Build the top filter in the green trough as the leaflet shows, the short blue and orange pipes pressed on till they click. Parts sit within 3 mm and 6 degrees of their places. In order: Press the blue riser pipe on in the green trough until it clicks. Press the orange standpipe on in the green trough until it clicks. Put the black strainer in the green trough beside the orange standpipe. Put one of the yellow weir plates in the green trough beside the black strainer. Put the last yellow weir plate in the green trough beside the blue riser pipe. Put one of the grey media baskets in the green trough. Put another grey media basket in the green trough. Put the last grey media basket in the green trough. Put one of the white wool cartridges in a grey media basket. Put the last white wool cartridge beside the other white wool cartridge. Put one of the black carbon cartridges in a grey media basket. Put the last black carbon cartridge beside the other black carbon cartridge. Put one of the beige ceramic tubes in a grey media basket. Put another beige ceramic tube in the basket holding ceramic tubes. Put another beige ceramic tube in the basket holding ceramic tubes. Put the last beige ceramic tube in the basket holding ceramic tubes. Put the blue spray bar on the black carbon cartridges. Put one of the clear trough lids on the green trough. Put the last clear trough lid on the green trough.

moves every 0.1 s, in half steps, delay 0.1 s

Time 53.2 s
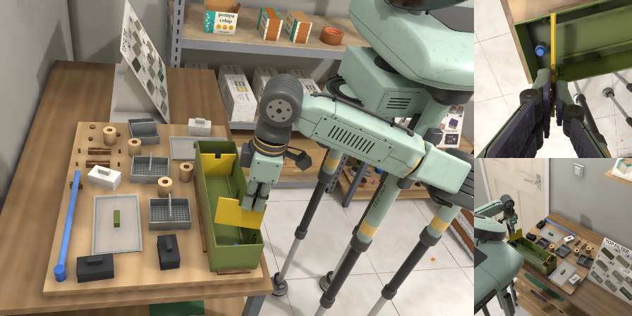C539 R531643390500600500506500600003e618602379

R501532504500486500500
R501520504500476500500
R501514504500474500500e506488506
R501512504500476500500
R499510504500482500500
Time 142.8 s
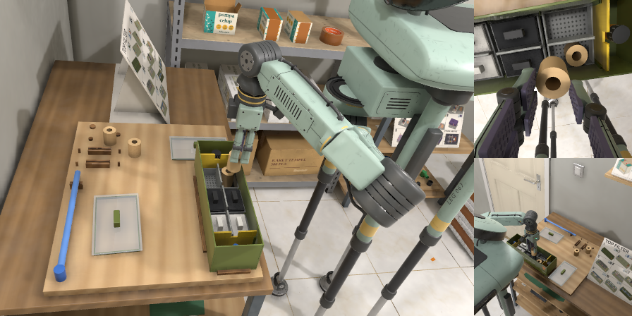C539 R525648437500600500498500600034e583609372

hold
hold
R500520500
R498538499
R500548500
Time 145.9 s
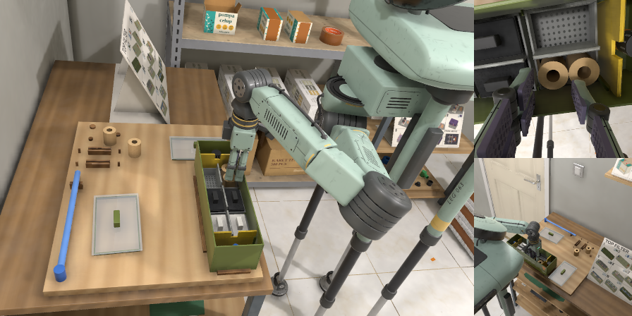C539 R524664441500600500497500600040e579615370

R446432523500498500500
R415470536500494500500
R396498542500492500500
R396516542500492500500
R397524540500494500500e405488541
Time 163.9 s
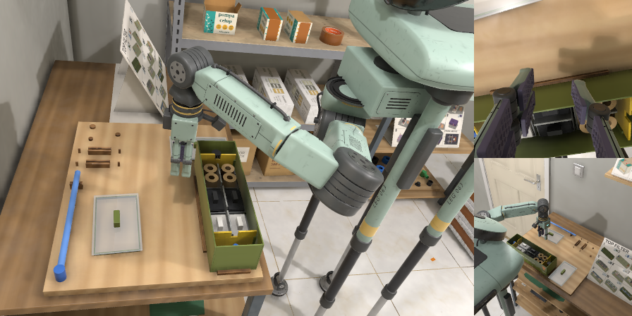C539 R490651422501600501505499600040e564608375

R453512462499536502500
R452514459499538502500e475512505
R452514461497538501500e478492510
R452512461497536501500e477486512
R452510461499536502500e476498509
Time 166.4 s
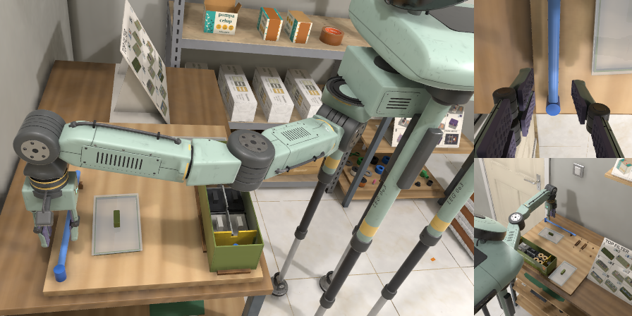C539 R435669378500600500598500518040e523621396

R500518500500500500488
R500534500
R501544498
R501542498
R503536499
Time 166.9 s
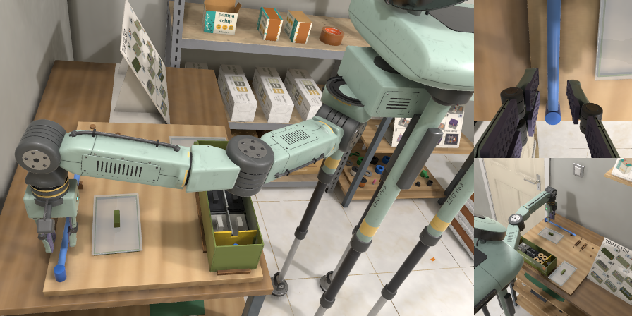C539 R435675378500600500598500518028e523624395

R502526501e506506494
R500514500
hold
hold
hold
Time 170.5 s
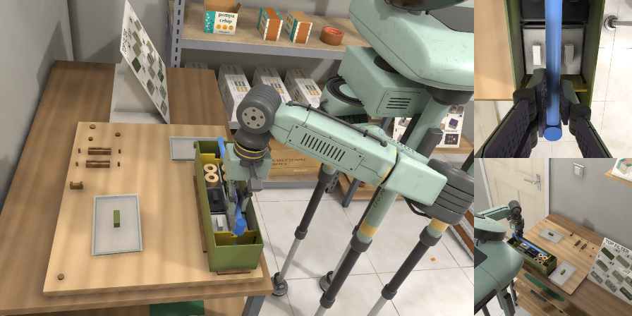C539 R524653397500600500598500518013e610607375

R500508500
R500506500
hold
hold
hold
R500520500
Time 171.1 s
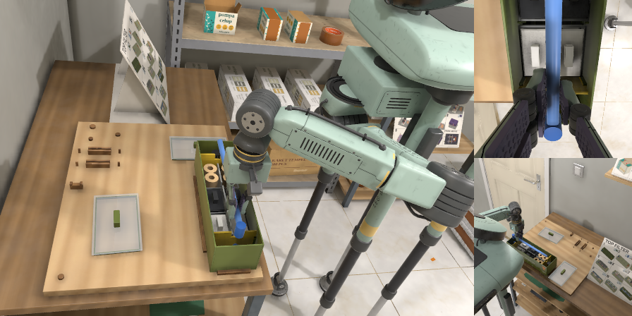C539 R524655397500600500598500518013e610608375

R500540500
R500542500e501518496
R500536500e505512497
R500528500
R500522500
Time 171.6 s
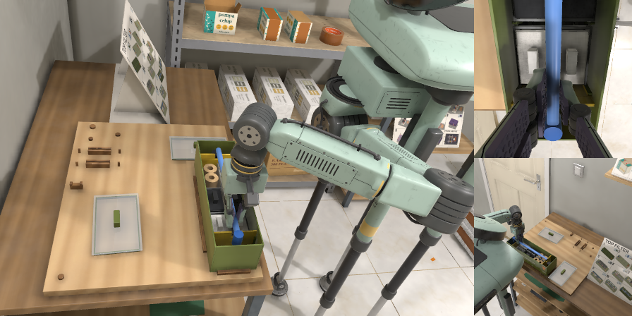C539 R524663397500600500598500518013e611612374

R500520500
R500518500
R500512500
hold
hold
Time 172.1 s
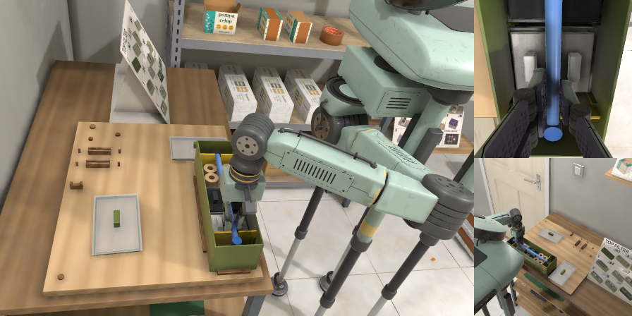C539 R524668397500600500598500518013e611614373

R500504500500500500510
R500504500500500500508
hold
hold
R500484500
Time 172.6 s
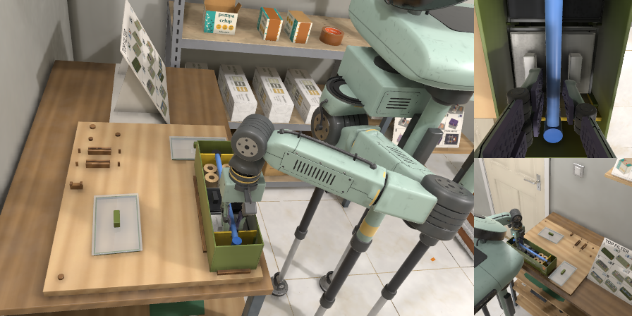C539 R524669397500600500598500518021e611615373

R500458500
R489440501e487462506
R468430502
R439446506
R411484509500498500500e406478491
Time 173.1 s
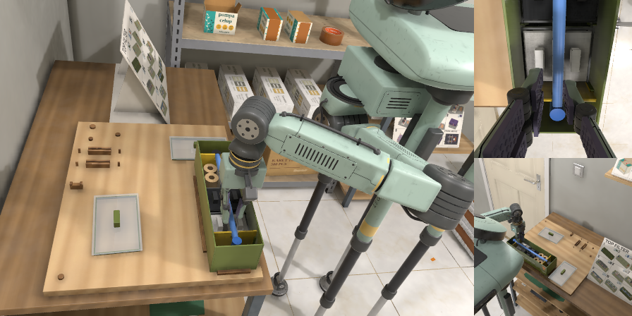C539 R521657397500600500598500518021e607608374

R394514510500496500500e391488492
R389526511500496500500e390498496
R390530509499496502500e392506501
R392532509e395512506
R391532511499496502500e398516511
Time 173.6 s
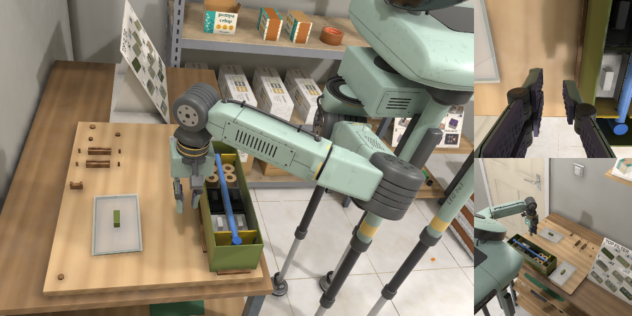C539 R494659400501600501598499521021e579606373

R389534511e395518519
R392534509499496502500e402522523
R399532507e409520528
R418524505e431516526
R441518506e452512520
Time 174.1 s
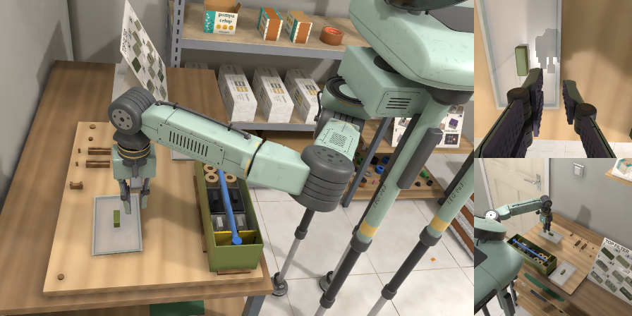C539 R466667403501600501597499523021e552610378

R467512504
R488506498
hold
hold
hold
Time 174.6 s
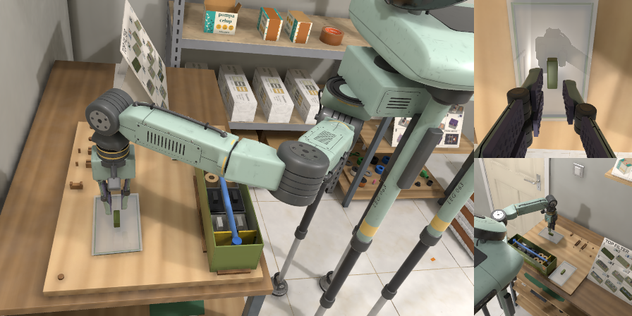C539 R457669404500600501597499523021e545612381

R499518502500500500507
R499536502
R499544502
R500542500
R500536500
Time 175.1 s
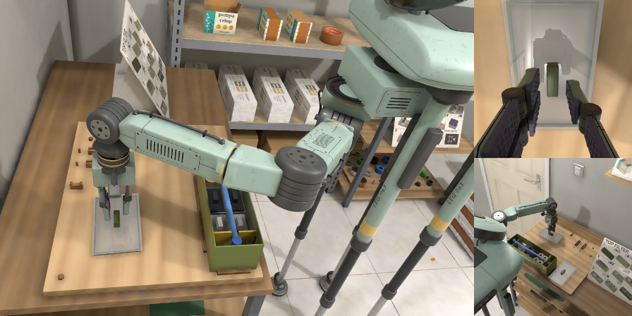C539 R457676404500600501597499523028e545616381

R500528500e501508498
R500514500
hold
hold
R500500500499500502472
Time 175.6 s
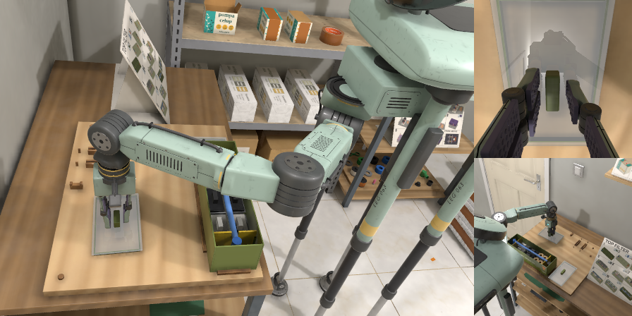C539 R457682404500600501597500523028e544618380

hold
R500500500
hold
hold
hold
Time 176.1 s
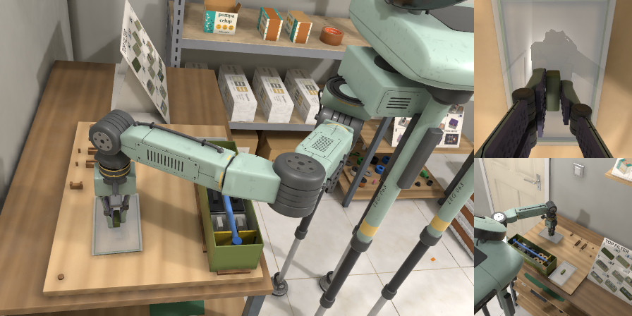C539 R457682404499600500597500523014e545618380

R500496500
R503474499
R509448499
R530426499501500498500e526456498
R555418499501502496500
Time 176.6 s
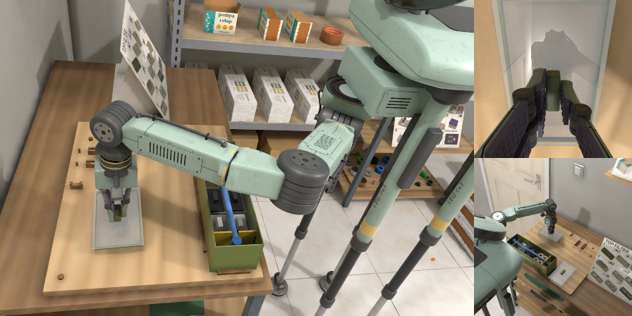C539 R459674404499600500597501523013e546616380

R577424497
R591440498501502496500
R602454497501504496500e586470481
R606464496502504494500e592474483
R608472497e595484486
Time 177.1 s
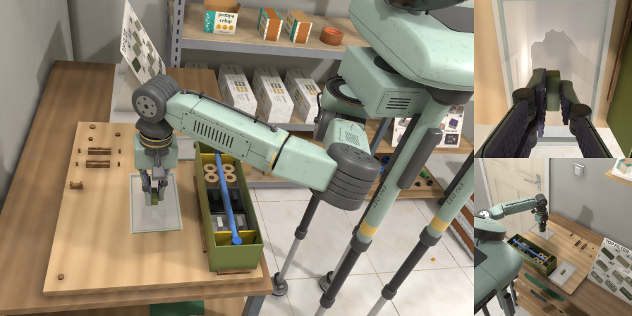C539 R482657403501600500598499521013e564606376

R608476497501502496500e594492490
R609480495502502494500e596494495
R611480496502502494500e597498500
R604488498501502496500e594506503
R591496498501502496500e586506507
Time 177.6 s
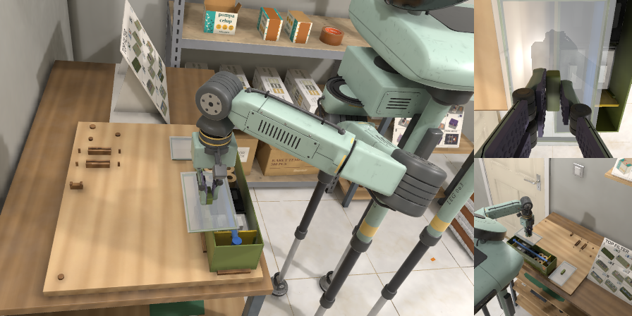C539 R511651402504600501598496519013e591603373

R568506499
R540514498
R517516499
R504514499
R500510500
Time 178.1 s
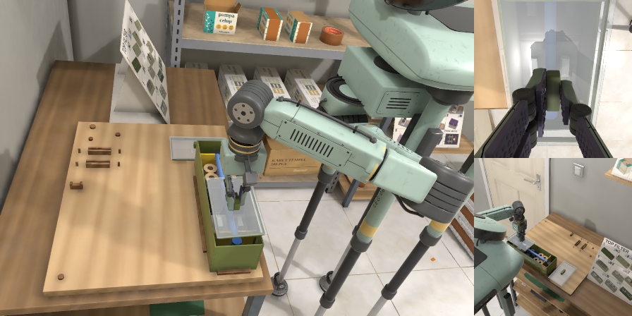C539 R523654402505600501598495518013e605606374

R500506500
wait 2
R500500500
hold
R500502500
R500510500
R500516500
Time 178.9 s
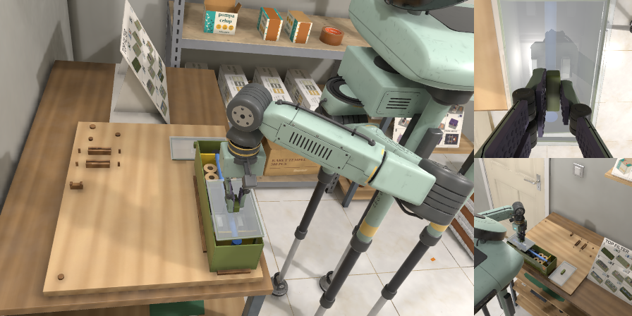C539 R523655402505600501598495518013e605607374

R500516500
R500512500
R498506499499500502500
R496502499
R498502499500500506500e511498504
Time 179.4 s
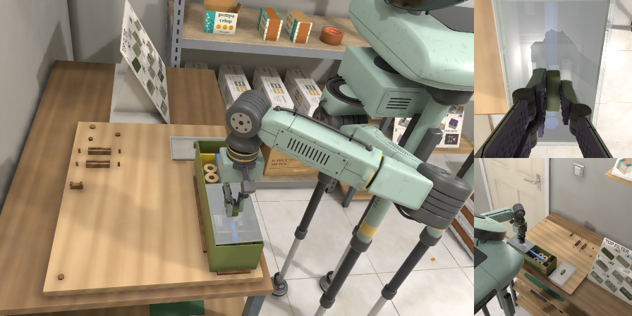C539 R523659402505600501598495518013e605609373

R501502498499500510500e524506504
R503502497498500508500
R503504497
R503506499
R502508501
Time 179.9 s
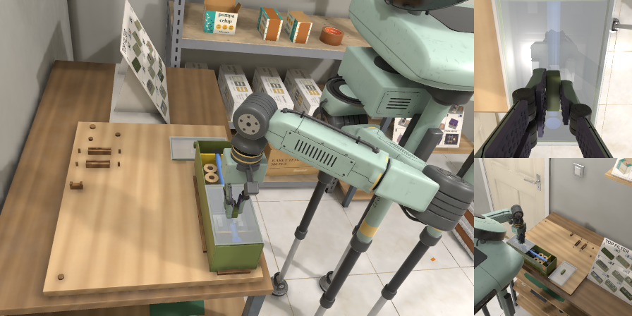C539 R523659401500600500598500518013e609610374

hold
hold
hold
R500502500500500500511
hold
hold
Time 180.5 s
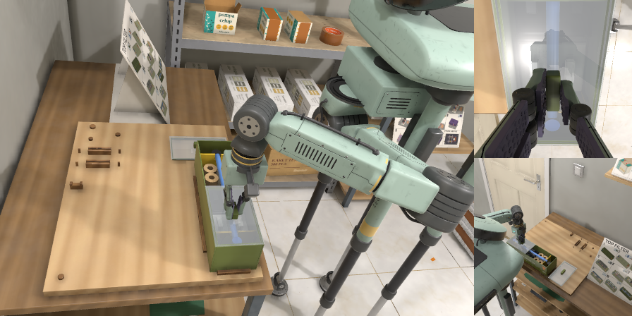C539 R524660401500600500598500518014e609611374

hold
hold
hold
R500486500
R500462500
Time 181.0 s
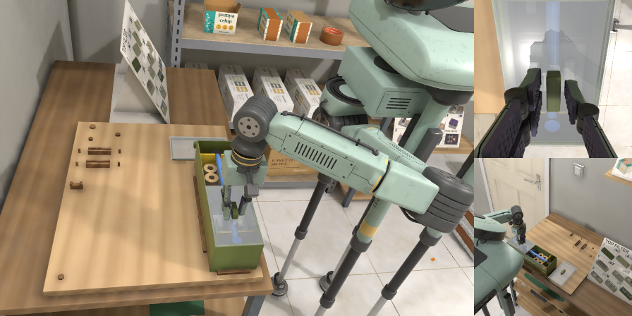C539 R524660401500600500598500518024e609611374

R496440511500494500500e491462510
R491426529500484500500e481444515
R487434548500476500500e472440516
R483458560501468498500e465450512
R481482565501464498500e454476500
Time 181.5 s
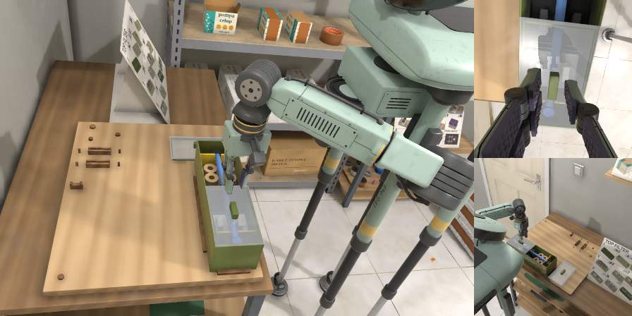C539 R521644409500600500595501531024e606600376

R481498565500464500500e451494495
R480504567502464501500e446502493
R482508568502462501500e442498496
R481512565502462501500e440502496
R481516565500464500500e440500497
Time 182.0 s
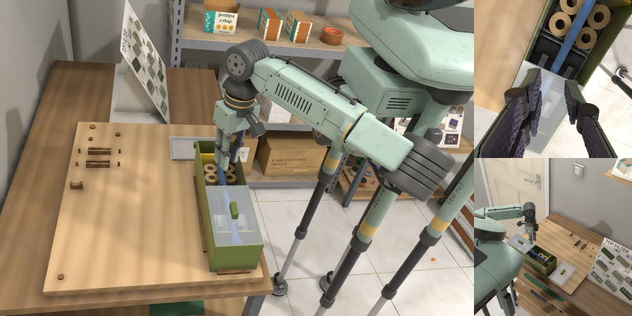C539 R517644427500600500579500562024e592596376

R481518565500464500500e431506499
R483516566500462500500e425516499
R483516566502462501500e427512504
R481516565502464501500e427508510
R482516563502464501500e430502515
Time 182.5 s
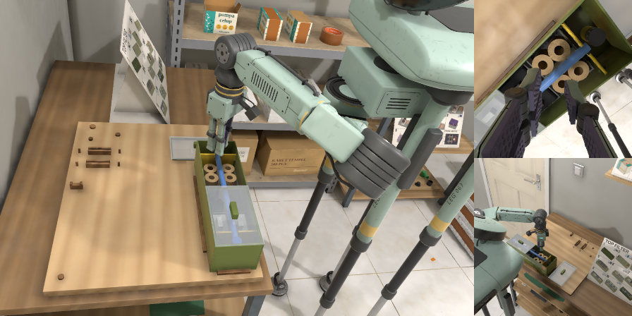C539 R512649444500600500553500585024e573598377

R481516565502464501500e425508518
R481516565500462500500e418518520
R482518563500462500500e421520523
R482520562502464501500e434504529
R484520564502464501500e433506533
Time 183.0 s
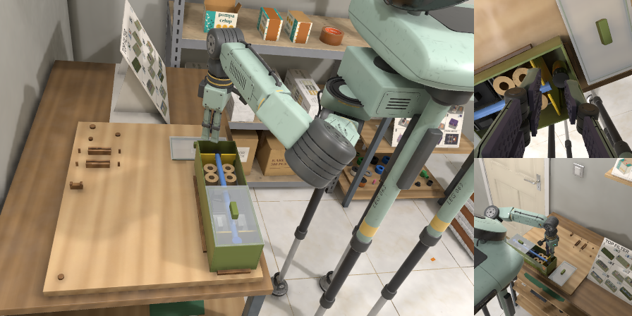C539 R507653462500600500521500598024e552600382

R484524564499464502500e432508535
R482530562499464502500e437506539
R483538560502466501500e438522535
R484548556502472501500e440530535
R488550544502480501500
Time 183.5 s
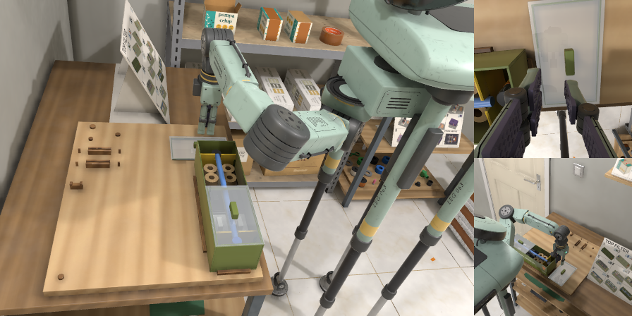C539 R502662479500600500489500599024e534603392

R494542525
R498526508
R500510500499500502500
hold
R500500500500500500500
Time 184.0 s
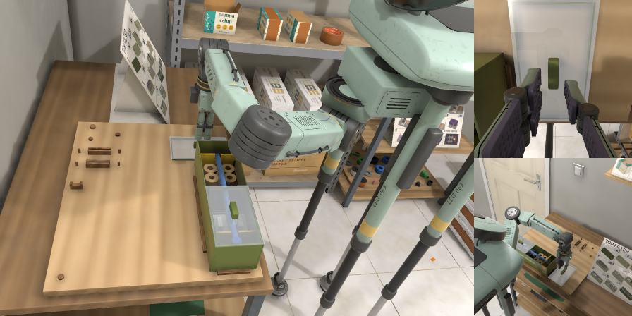C539 R501670483500600500482500598024e527606397

R500500500
R500508500500500500504
R500524500
R497538501
R497544501
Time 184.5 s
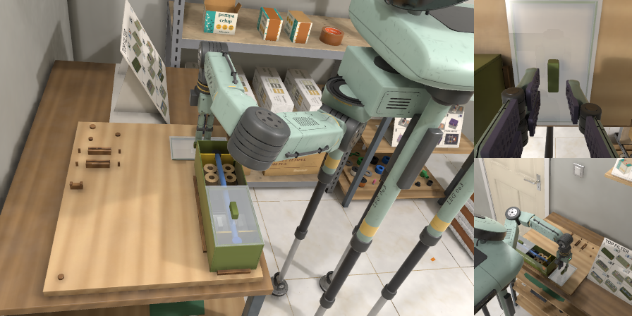C539 R501673483500600500482500598028e526607397

R500540500
R501530498
R500520500
hold
hold
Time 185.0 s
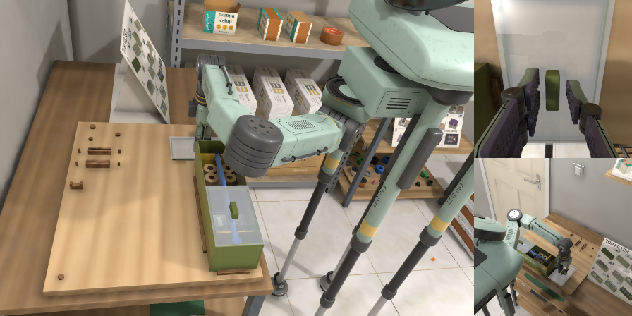C539 R501682484500600500483500598028e525612397

hold
R501500498500500500472
hold
hold
hold
hold
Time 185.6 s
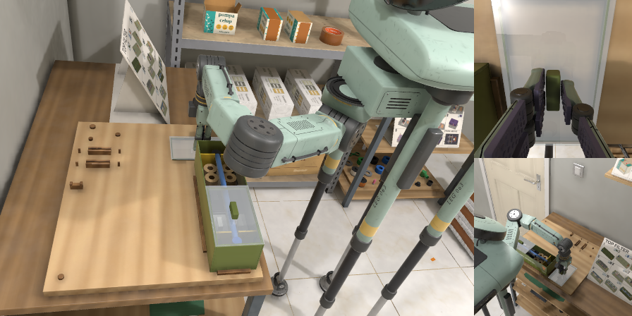C539 R501681483500600500483500598014e525612397

hold
hold
hold
R500486500e504488499
R500462500e509476499
